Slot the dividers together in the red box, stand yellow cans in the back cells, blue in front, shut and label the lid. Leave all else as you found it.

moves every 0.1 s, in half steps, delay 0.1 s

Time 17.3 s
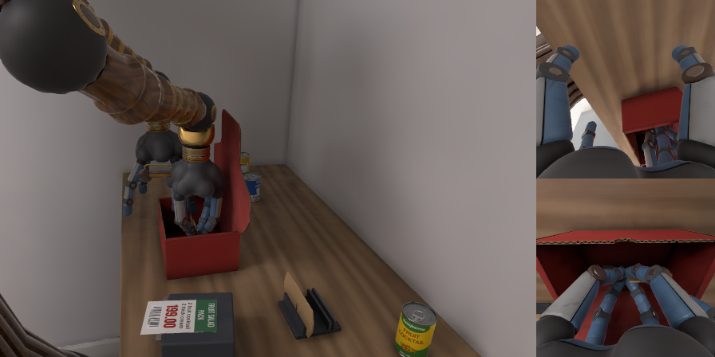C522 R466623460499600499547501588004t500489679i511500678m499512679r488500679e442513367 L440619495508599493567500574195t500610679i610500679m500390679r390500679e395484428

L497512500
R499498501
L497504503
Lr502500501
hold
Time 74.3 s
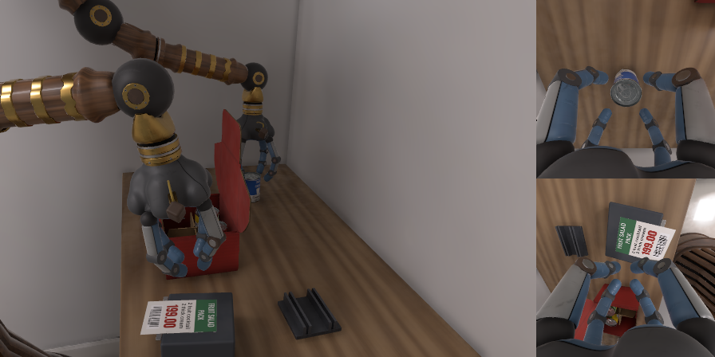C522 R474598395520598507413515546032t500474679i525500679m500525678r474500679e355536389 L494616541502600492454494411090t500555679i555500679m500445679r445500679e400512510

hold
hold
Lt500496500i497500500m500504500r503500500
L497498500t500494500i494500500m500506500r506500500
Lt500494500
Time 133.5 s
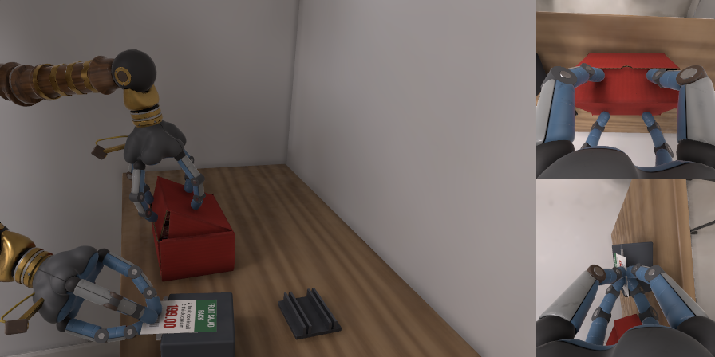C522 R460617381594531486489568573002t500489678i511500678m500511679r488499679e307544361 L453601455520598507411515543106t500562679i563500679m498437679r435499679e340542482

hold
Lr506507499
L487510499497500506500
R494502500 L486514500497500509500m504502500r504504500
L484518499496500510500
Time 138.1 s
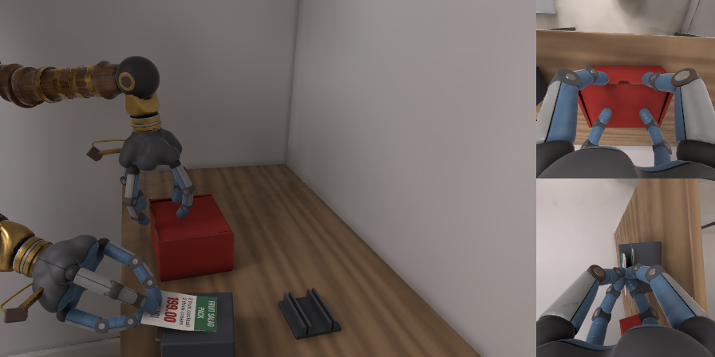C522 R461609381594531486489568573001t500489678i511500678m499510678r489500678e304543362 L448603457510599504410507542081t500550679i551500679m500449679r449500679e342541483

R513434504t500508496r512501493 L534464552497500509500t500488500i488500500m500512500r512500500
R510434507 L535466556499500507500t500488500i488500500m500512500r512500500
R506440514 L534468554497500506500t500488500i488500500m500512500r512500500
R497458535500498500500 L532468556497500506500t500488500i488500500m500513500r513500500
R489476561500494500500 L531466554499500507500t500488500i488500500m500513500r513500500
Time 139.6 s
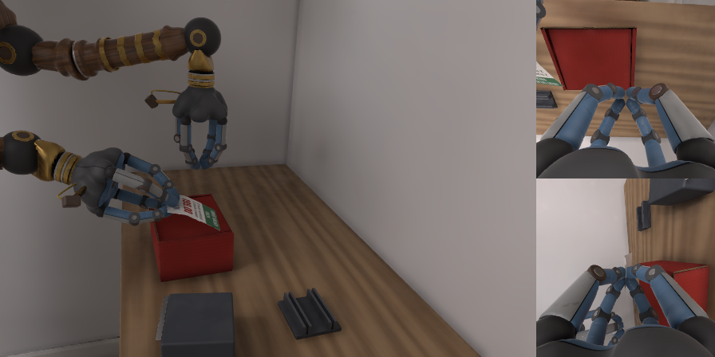C522 R458591433595531501477568570002t500489678i511500678m500511678r489500678e313546366 L465587482498600499409499542008t500514677i514500676m500487677r487500677e363530489

R485498599501490501500
R487498589500490500500i492498495m499489494r515501491
R490500554m499490494
R496498516m499489494
Ri493498496m499490495
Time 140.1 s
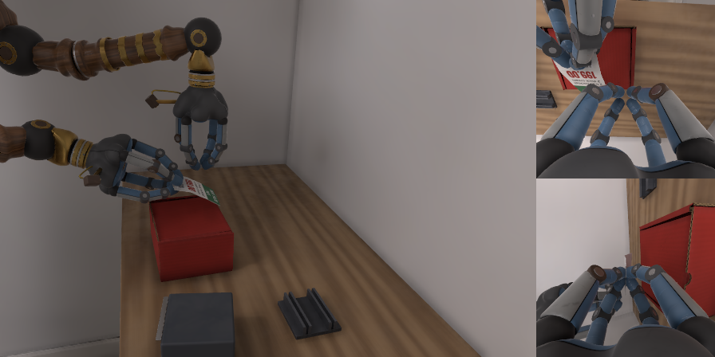C522 R455591457595531508472567568002t500489678i511500678m500511678r489500678e323548372 L465587482498600499409499542014t500517679i517500679m500483678r484500678e363530489

hold
hold
R497502500 L500500497
R499514499500500503500 L507504481501500499500
R499528499 L513508463
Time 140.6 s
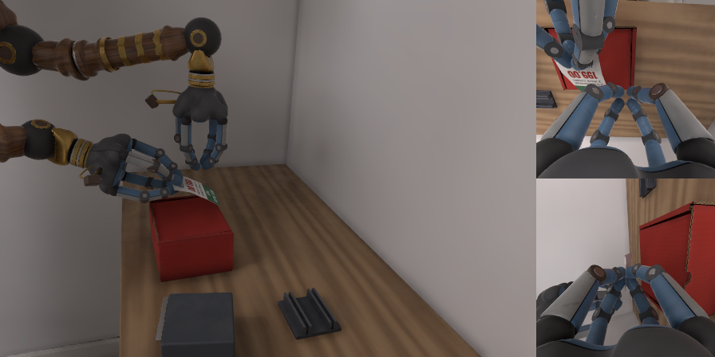C522 R454592457595531509471567568002t500489678i512500678m500511679r489500678e323548372 L465587481498600499409499542014t500517679i517500679m500483678r483500678e363529488

R498532496500500503500 L514508453501500499500
R497532494500500503500 L516508452
R494526497500500506500 L513512457500500497500
R490522499499500507500 L513516463
R489518497499500507500 L509520470500500497500
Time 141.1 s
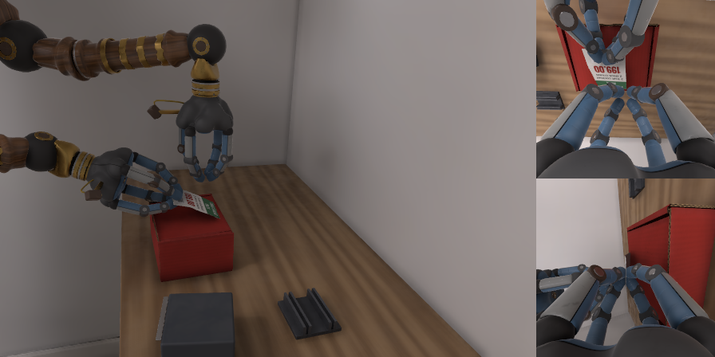C522 R454600456593535508469566568002t500489678i512500678m500511679r489500678e324549372 L470590470499600500409499542014t500517679i517500679m500483678r483500678e367527484

R489518497500500508500r516501490 L505524477
R493510499 L502526480
L501524482
R497498500 L500514489
hold
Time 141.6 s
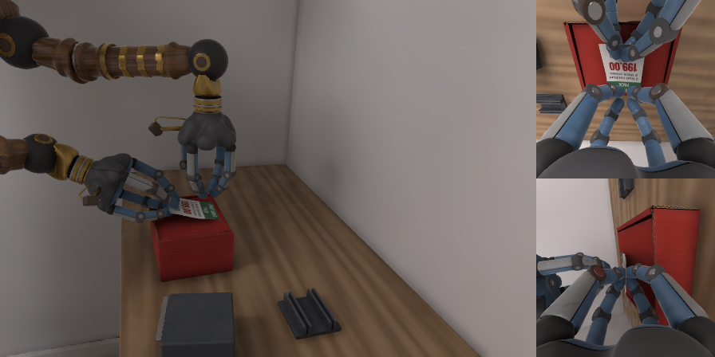C522 R453604455592539508466565568002t500489678i512500678m500511679r489500678e323549372 L472598463500600500409500542014t500517679i517500679m500483678r483500678e369525481

hold
hold
hold
hold
hold
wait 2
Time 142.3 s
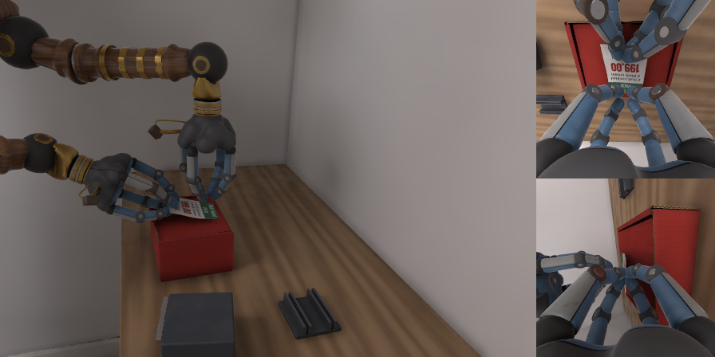C522 R452604455592539508466565568002t500489678i512500678m500511679r489500678e323549372 L472598463500600500409500542014t500517679i517500679m500483678r483500678e369525481

Rt500504498i497499499m499495498r508500496 L493514499
Rt500499500i499500500m500499500r501500500 L489530497
Ri501500500m500501500r499500500 L489534497
Rt500498499i501500499m500502499r498500499 L490530499500500500500
Rt500498499i502500499m500503499r498500499 L494524500
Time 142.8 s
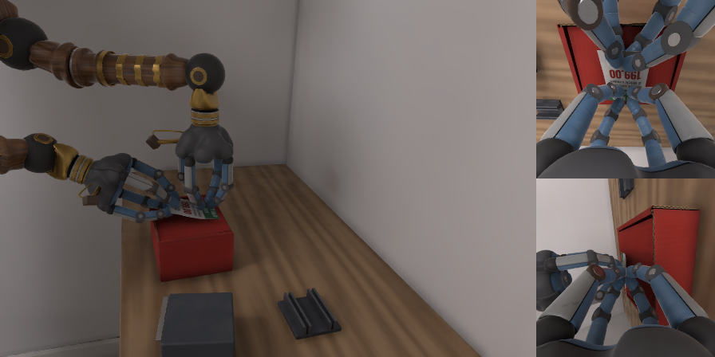C522 R452604455592539508466565568005t500487679i513500679m500512679r487499679e323549372 L471604462500600500409500542014t500517679i517500679m500483678r483500678e368525481

Rt500497500i503500500m500503500r498500500 L497518500
Rt500491500i509500500m500511500r492500500 L497508500
Rt500491501i508500501m500513500r492500501
Rm500513500
Rm499510501 Lm500499501r499500501
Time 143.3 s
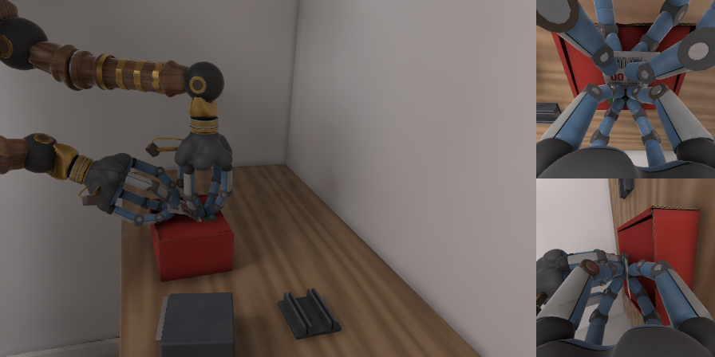C522 R452604455592539508466565568026t500478679i521500678m501523678r479499678e323549372 L470608462500600500409500542014t500517679i517500679m500483678r484500678e368525481

hold
hold
Ri501500500m500503501r499501500 L497502500t500501501
Rm500502502 L497504500m499498501
L497508500r498500501
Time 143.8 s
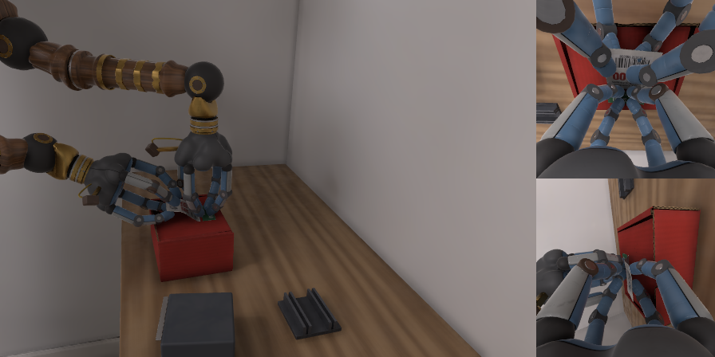C522 R452603455592539508466564568030t500477679i522500679m500526678r478500679e323548372 L470608462500600500409500542013t500517679i517500679m500484678r484500679e368525481

Rm500501502 Lt500502500
Rm500500501 L496510502m499497501r498499501
Rm500499501
Rm500499500 Lm499496502r497499501
Rm500498500
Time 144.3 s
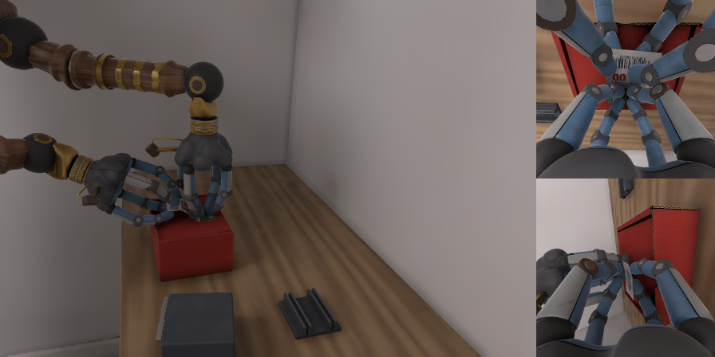C522 R452604455592539508466565568030t500477679i523500679m500526680r477500679e323548372 L471608462500600500409500542014t500517678i517500679m500484678r484501678e368525481

Lr497498502
R497498500m500497499 Lt500502501i500499500r497498502
R486498495 Lm500496502
R474500489 Lr496498502
R466500487m501497499 Lm499495502
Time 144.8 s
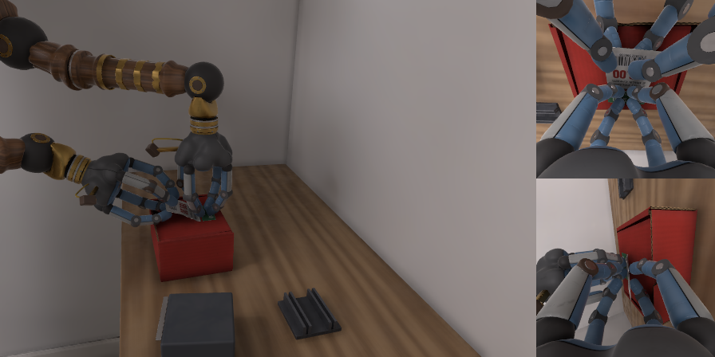C522 R450604455592539508466565568028t500477679i523500679m499524679r477500679e323548372 L471608462500600500409500542014t500518678i517500679m500484678r484501678e368525481

R463500487m500499499 Lt500501501m499495503
R450504483498500496500 Li501499500
R440512479500500492500 Lm499495503r495498502
R447528483500500492500m500501500 Lt500501501m499494503r495497503
R464542488500500494500 Li500501500
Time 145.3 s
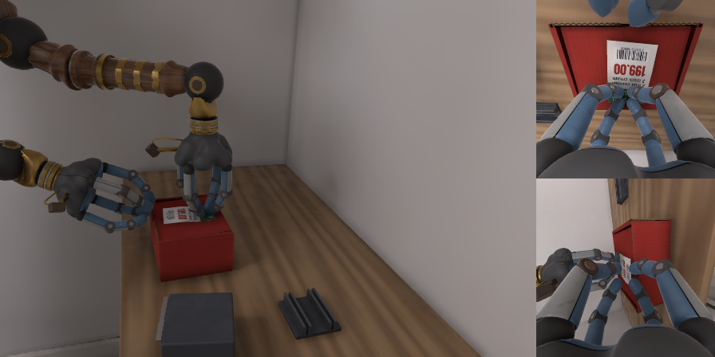C522 R438606450593536509468566568026t500477679i523500679m500522678r477500679e314546366 L470608462500600500409500542014t500517679i517499679m500484678r483500678e368525481

R486550495 Lr495498503
R503554500
R514546505 Lm500494503
R516532507
R510516507
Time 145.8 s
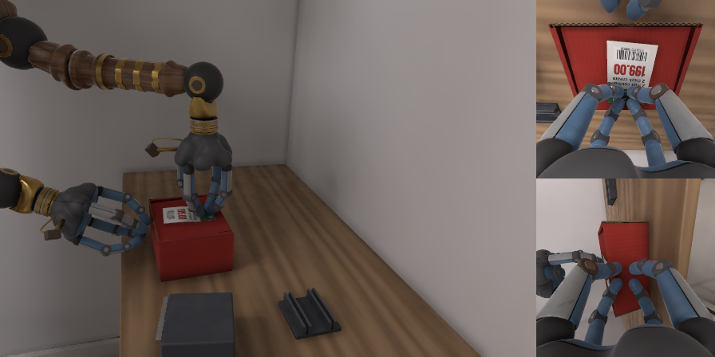C522 R437619449594534508470567568027t500477679i523500679m500523678r477500679e317547367 L470608462500600500409500542014t500517679i517500679m500483678r483500678e368525481

Lm499493504
Lr494499503
R499498499
L494510500
L482510496
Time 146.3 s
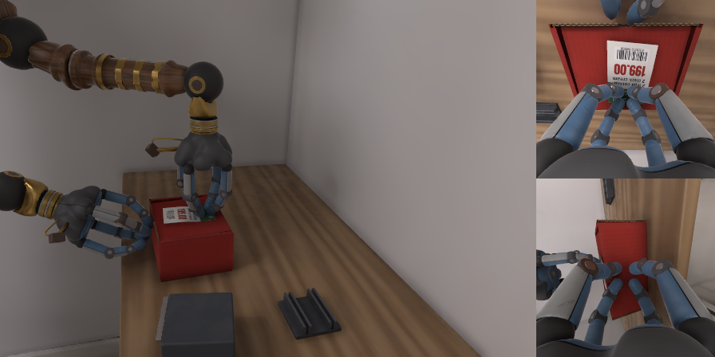C522 R438620450593535508469566568027t500477679i523500679m500523678r478500679e319548368 L470608462501600500409500542014t500517679i517500679m500484679r483500679e368525481

L469510492r494499503
L459510488t500500499m502494503
L457510487t500499499
L457510487m505497501r499502501
L459510488m505498501r500503500
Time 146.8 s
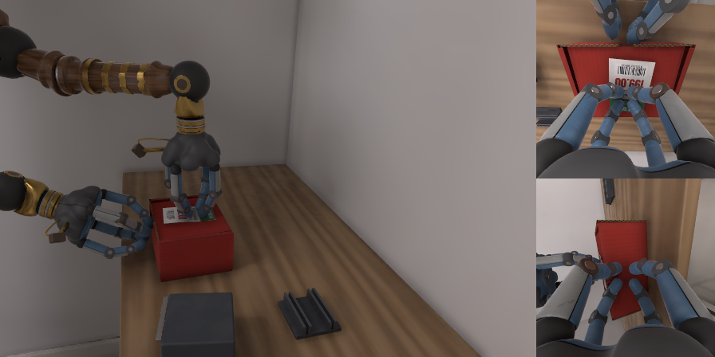C522 R438620450593535508469566568027t500477679i523500679m500523678r478500679e319548368 L463607460501600500409501542019t500517678i517500679m497479681r479497681e361530481

L460510487m505500500r501504500
L457510487r502504499
L459508488m504502499r502503499
L463506490r503502499
L476506493m502502499r502500499
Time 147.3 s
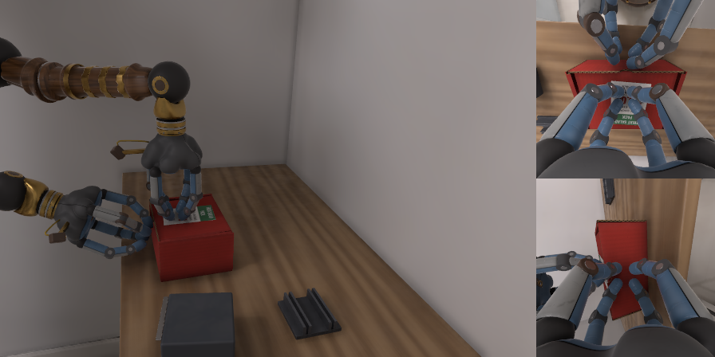C522 R438620450593535508469566568027t500477679i523500679m500523678r478500679e319548368 L454608456501600500409501542018t500517679i517500679m501480680r480501680e353536481

Lr502499499
hold
Lm500501500
R496498499t500497500i503500500m500503500r496500500 L496498502t500503500i503500500m500498500r497499500
R486498492t500492500i509500500m500509500r491500500 L496478504t500509500i509500500m500491500r490499500
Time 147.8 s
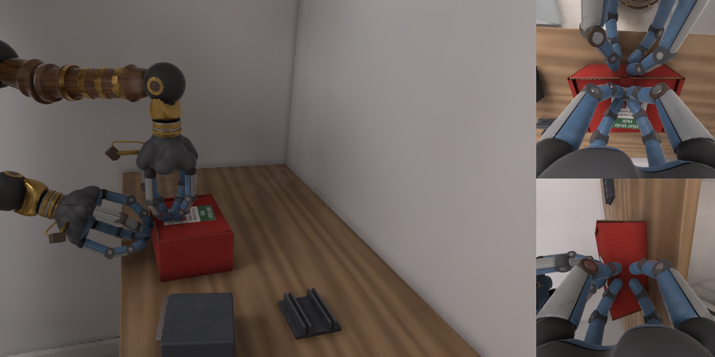C522 R438620450593535508469566568027t500477679i523500679m500523678r478500679e319548368 L452608455500600500409500542016t500517679i517500679m502482679r483500679e351536481

R476494482t500489499i512500500m500512500r488500500 L496454510t500514500i514500500m499483499r485500500
R479486469t500491500 L495442523t500514500i515500500m499484500r485500500
R492480456 L492442540m499490500
R504474446 L491444555i506500501m499496501
R510470440 L492444564t500502500
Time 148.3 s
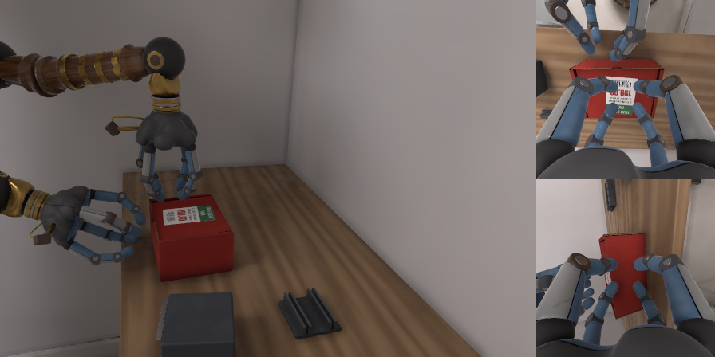C522 R435617441593535509469566568050t500465679i535500679m500535678r466500679e312546363 L451595462501600500409501542048t500534679i533500678m501466679r467500679e350537483

R513468440e463486478 L492444567
R513470443e467486482 L493448562
R506480464 L494468538
R500492489500500497500 L496488513
L499498501
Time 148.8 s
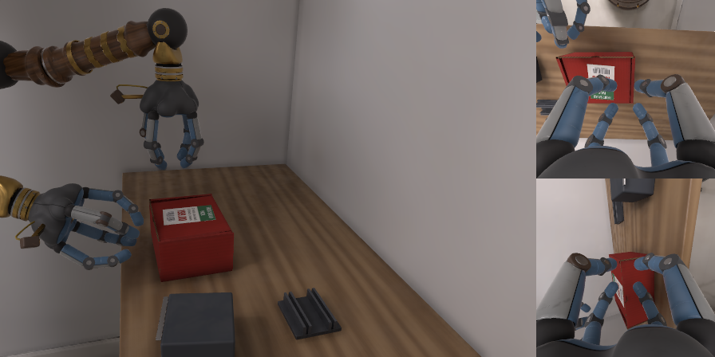C522 R438610429593535509469566568051t500465679i535500679m500535678r465500679e303542357 L449584476500600500409500542050t500535679i535500679m500465679r465500679e349538487

hold
hold
hold
hold
hold
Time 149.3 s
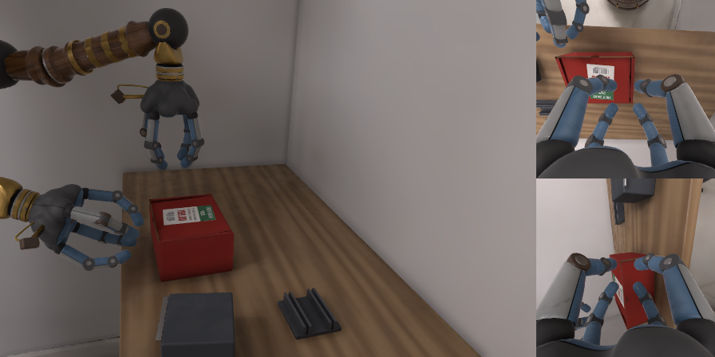C522 R438610428594534509469567568051t500465679i535500679m500535678r465500679e303542357 L450584476500600500409500542050t500535679i535500679m500465679r465500679e349538487

hold
hold
hold
hold
hold
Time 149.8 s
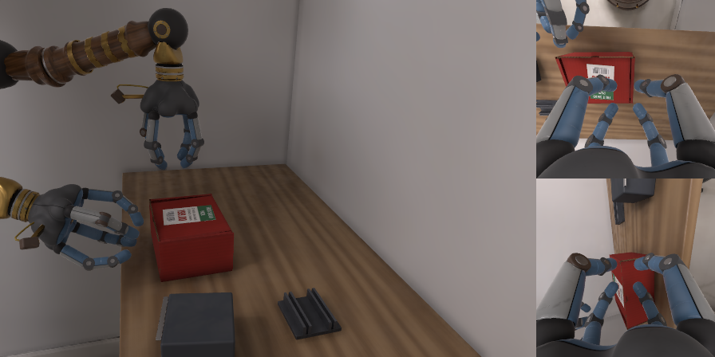C522 R438610428594534509469567568051t500465679i535500679m500535678r465500679e303542357 L450584476500600500409500542050t500535679i535500679m500465679r465500679e349538487

done
